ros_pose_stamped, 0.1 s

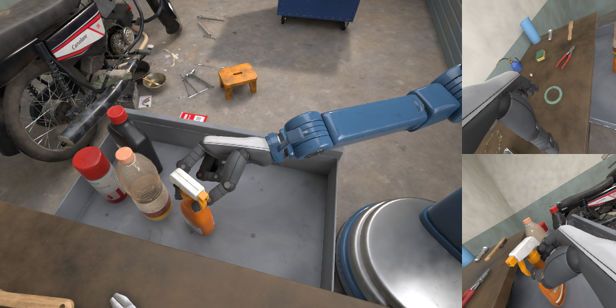R 752 -412 144, 86 32 -40, 38 -92 8, 21, tips 22 48 175, 33 88 177, 9 93 177, -15 61 79, -31 60 72. L 643 -13 280, 0 0 -100, -100 0 0, 136, tips 21 16 175, 30 -149 177, 6 -149 178, -18 -150 173, -40 -147 146. Camera 784 -156 640, -26 -51 -82, -86 50 -4
right_pose: {position: {x: 0.7520, y: -0.4118, z: 0.1436}, orientation: {x: -0.816, y: -0.185, z: -0.543, w: 0.071}}
right_gripper: {position: 0.0213}
right_thumb: {thumb_x: 0.0216, thumb_y: 0.0479, thumb_z: 0.1751}
right_index: {index_x: 0.0332, index_y: 0.0878, index_z: 0.1768}
right_middle: {middle_x: 0.0085, middle_y: 0.0933, middle_z: 0.1769}
right_ring: {ring_x: -0.0146, ring_y: 0.0612, ring_z: 0.0795}
right_little: {little_x: -0.0312, little_y: 0.0596, little_z: 0.0723}
left_pose: {position: {x: 0.6426, y: -0.0130, z: 0.2800}, orientation: {x: 0.707, y: -0.707, z: -0.001, w: 0.000}}
left_gripper: {position: 0.1363}
left_thumb: {thumb_x: 0.0215, thumb_y: 0.0156, thumb_z: 0.1753}
left_index: {index_x: 0.0299, index_y: -0.1486, index_z: 0.1769}
left_middle: {middle_x: 0.0057, middle_y: -0.1491, middle_z: 0.1779}
left_ring: {ring_x: -0.0177, ring_y: -0.1498, ring_z: 0.1726}
left_little: {little_x: -0.0398, little_y: -0.1471, little_z: 0.1458}

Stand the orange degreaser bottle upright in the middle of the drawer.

right_pose: {position: {x: 0.7510, y: -0.4119, z: 0.1411}, orientation: {x: -0.817, y: -0.184, z: -0.542, w: 0.071}}
right_gripper: {position: 0.0067}
right_thumb: {thumb_x: 0.0226, thumb_y: 0.0529, thumb_z: 0.1742}
right_index: {index_x: 0.0332, index_y: 0.0858, index_z: 0.1768}
right_middle: {middle_x: 0.0085, middle_y: 0.0903, middle_z: 0.1769}
right_ring: {ring_x: -0.0150, ring_y: 0.0617, ring_z: 0.0790}
right_little: {little_x: -0.0301, little_y: 0.0587, little_z: 0.0728}
left_pose: {position: {x: 0.6427, y: -0.0131, z: 0.2799}, orientation: {x: 0.707, y: -0.707, z: -0.001, w: 0.000}}
